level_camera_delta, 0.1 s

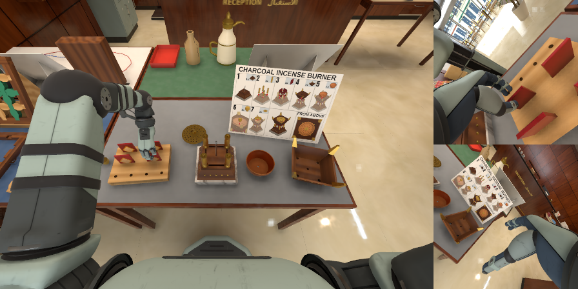R 472 238 178, 0 100 0, 0 0 100, 81, tips 13 -11 103, 20 89 104, 5 90 105, -9 34 55. L -258 562 347, 0 100 1, -8 -1 100, 20, tips 13 -23 104, 20 -56 105, 5 -56 105, -8 -34 56. Base. Head 0 55. Camera 656, 0 82 57, 100 0 0

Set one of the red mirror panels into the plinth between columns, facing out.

R499500500500500500500t500500500i500500500m500500500r500500500 L498513500500500500496t500497500i500504500m500503500r500501500 B500500500 E499500
